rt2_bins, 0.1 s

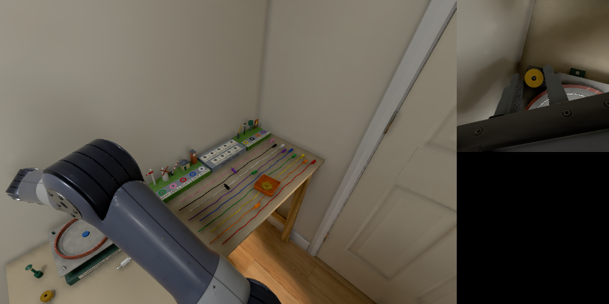R 619 139 869, 25 -40 -88, -85 -53 0, 32. Base. Camera 6 97 1428, 59 -52 -62, -66 -75 0

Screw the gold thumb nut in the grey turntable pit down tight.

0 128 128 128 129 127 137 166 128 128 128
